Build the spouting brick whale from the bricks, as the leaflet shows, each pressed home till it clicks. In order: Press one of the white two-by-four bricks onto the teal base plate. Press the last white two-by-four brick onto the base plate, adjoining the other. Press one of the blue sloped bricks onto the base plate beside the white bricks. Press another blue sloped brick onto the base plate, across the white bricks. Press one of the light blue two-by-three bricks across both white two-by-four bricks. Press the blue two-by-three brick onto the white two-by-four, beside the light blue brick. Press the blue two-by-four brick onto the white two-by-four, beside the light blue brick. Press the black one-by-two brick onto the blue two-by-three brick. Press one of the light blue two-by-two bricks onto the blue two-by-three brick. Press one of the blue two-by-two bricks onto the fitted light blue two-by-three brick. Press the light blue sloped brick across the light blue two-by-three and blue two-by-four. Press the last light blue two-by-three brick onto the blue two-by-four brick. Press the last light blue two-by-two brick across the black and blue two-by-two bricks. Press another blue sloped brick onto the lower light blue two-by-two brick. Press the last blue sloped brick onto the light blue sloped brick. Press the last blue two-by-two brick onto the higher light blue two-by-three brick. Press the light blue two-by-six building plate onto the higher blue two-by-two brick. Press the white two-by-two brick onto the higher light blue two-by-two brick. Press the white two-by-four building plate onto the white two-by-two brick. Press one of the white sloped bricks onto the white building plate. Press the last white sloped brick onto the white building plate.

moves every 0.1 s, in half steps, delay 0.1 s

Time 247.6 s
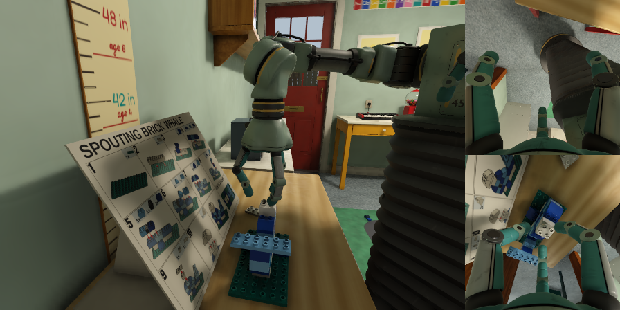C516 R518553364500600500598500479053t500465648i530517648m471517648e532481433 L592505326500600500447500585142t500582647i571459647m429459647e619464266

Rt500455500i538522500m462522500
Rt500465497i533519496m467519496
Rt500478495
Rt500490497
Rt500495498
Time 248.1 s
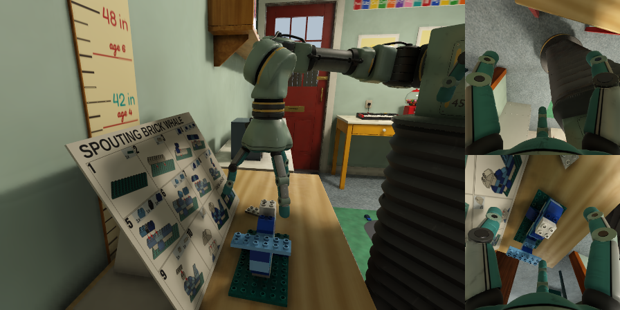C516 R518553364500600500598500479142t500420648i569540647m431540647e532481433 L592505326500600500447500585142t500582647i571459647m429459647e619464266

hold
Rt500503500i499499500m501499500
R502498509498494501500t500512500i492495500m508495500
R502496519500486500500t500513500i490494500m510494500
R502496537500470500500t500511500i491495500m509495500
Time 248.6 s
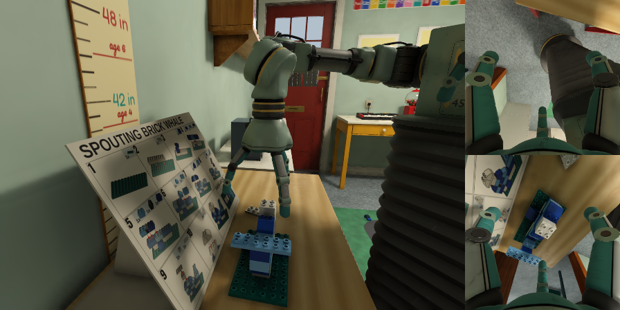C516 R518553365500600500598500482131t500427647i564537647m436537647e532480434 L592505326500600500447500585142t500582647i571459647m429459647e619464266

R504498556500454500500t500507499i491495499m509495499e502486537
R505502579500436500500t500506500i491495500m509495500
R506508593500422500500t500505500i491495500m509495500
R505518604500412500500t500506500i490494500m510494500
R507528606500408500500t500507500i490495500m510494500
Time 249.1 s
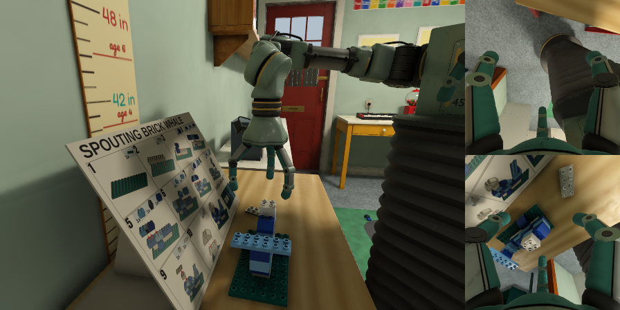C516 R518554378500600500598500521107t500436647i552530647m448530647e533478444 L592505326500600500447500585142t500582647i571459647m429459647e619464266

R507544606500410500500t500508500i490495500m510494500
R506560601500412500500t500508500i490494499m510494499
R506574586500428500500t500508500i490494495m510494495
R505582566500446500500t500508500i490494491m510494491
R505572540500468500500t500508500i494497494m505497494
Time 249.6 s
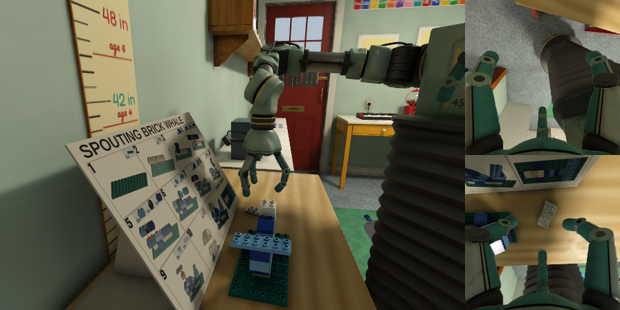C516 R519566399500600500567500574075t500448647i537521644m464521644e536481463 L592505327500600500447500585142t500582647i571459647m429459647e619464266

R502554522500482500500t500511495i496498494m504498494
R501530507t500512491i497498495m503498495
Rt500510491
hold
Rt500503496
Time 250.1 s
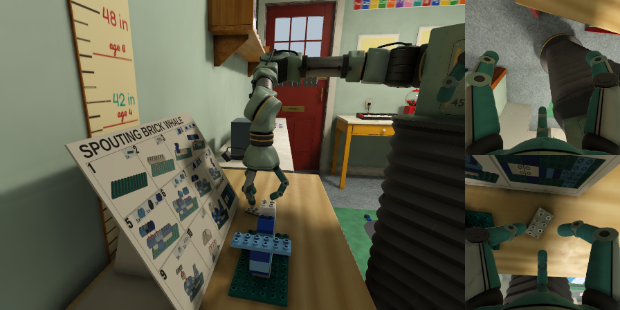C516 R520575402500600500558500581053t500464637i530517635m471517635e537486465 L592505326500600500447500585142t500582647i571459647m429459647e619464266

Rt500502499i499499500m501500500
Rt500497503i500500501m500501500
R503508503t500500499i500500501
R503520503i500501500
R503534503i500500499
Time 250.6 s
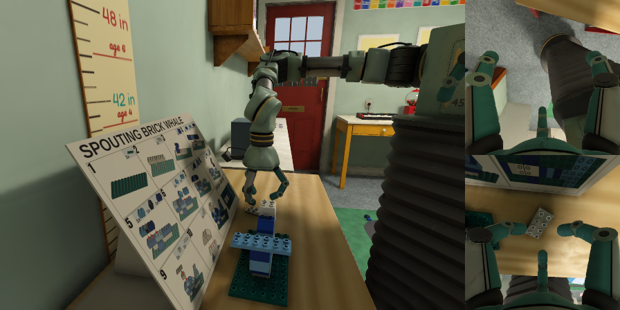C516 R520576402500600500558500581053t500465637i530517636m471517635e537487465 L592505326500600500447500585142t500582647i571459647m429459647e619464266

R500538503
R500540503m500499500
R500536503
R503528503
R503518503
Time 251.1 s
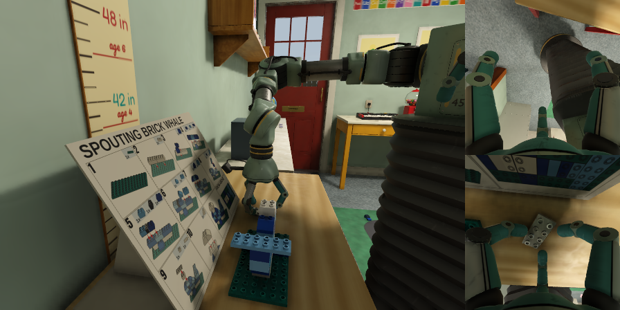C516 R520584402500600500558500581052t500466635i529517635m471517635e536492463 L592505326500600500447500585142t500582647i571459647m429459647e619464266

R503510503
hold
hold
Rt500506498i495497498m505497498
Rt500512498i489494498m510494498
R500502503
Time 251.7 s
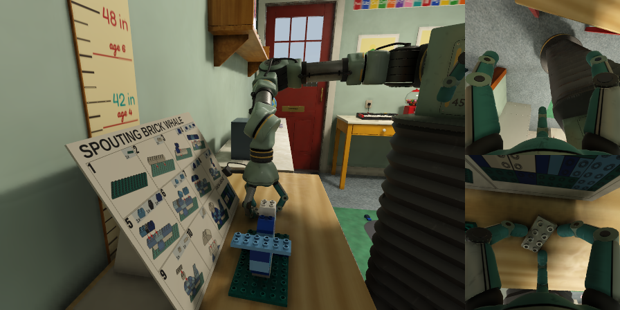C516 R520586402500600500558500581047t500469634i527516634m473516634e536493463 L592505326500600500447500585142t500582647i571459647m429459647e619464266

Rt500496501i490494499m510494499
Rt500496500i499497498m501498498
Rt500499499i498496497m502496497
Rt500504498i497497496m504497496
Rt500505498i495496496m505496496
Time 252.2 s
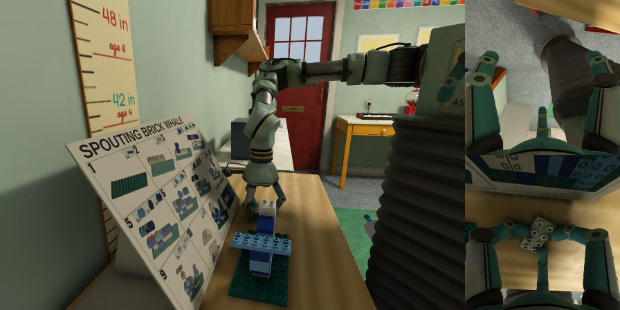C516 R520586402500600500558500581037t500468634i520512632m480512632e536493463 L592505326500600500447500585142t500582647i571459647m429459647e619464266

Rt500506498i494496497m506496497
Rt500506497
Ri497496499
Rm502496499
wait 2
R503490503i499495499m501495499
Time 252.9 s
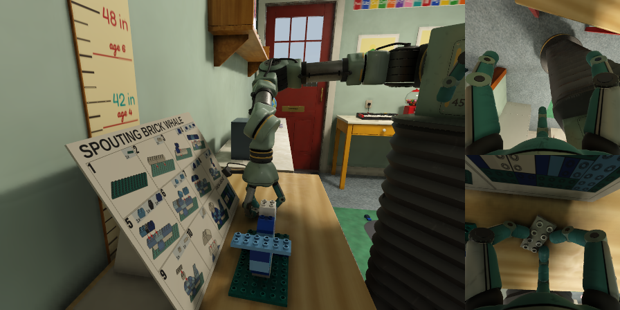C516 R520586402500600500558500581031t500469633i516512631m484512631e536493463 L592505326500600500447500585142t500582647i571459647m429459647e619464266

R501478502
R503454500500502500500
R502430496500506500500
R502404480500520500500e496450485
R504390461500536500500i498497498m502497498e493444472
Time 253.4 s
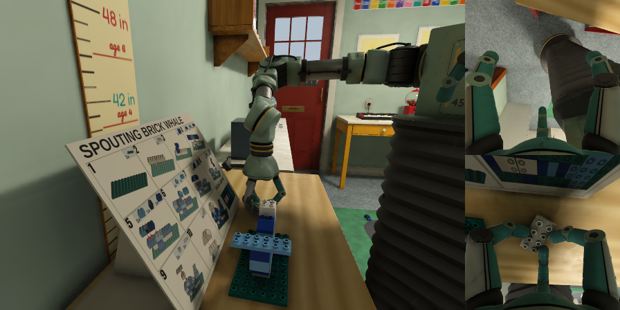C516 R520578402500600500560500580031t500469633i516511631m484511631e537487465 L592505326500600500447500585142t500582647i571459647m429459647e619464266

R506390435500558500500e487446446
R508402416500576500500
R508424400500590500500
R509444391500596500500
R509464391500596500500
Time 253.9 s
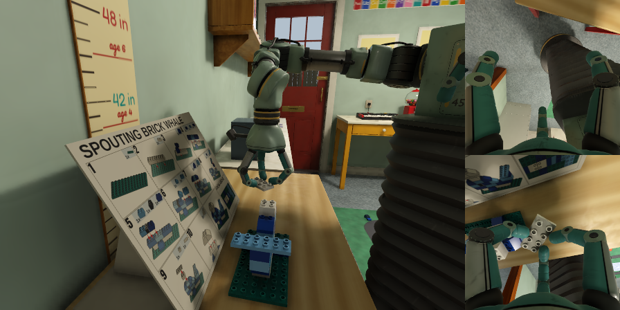C516 R521557386499600500590500543030t500469633i515511630m485512630e534478451 L592505326500600500447500585142t500582647i571459647m429459647e619464266

R509480397499592498500
R506496412499578498500
R505508431500564500500
R504514455500542500500
R504516476498524501500
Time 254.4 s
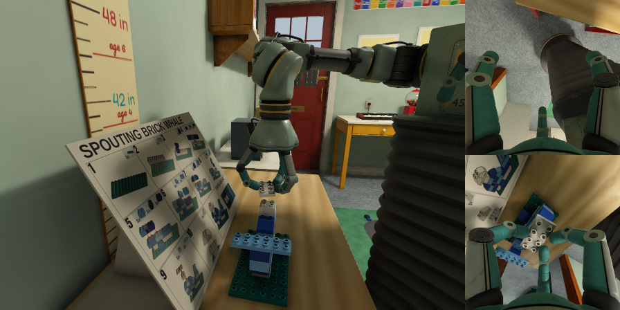C516 R522555366500600501599500484030t500469633i515511630m485511630e532481434 L592505326500600500447500585142t500582647i571459647m429459647e619464266

R502512493
hold
hold
hold
R503502503501500507500
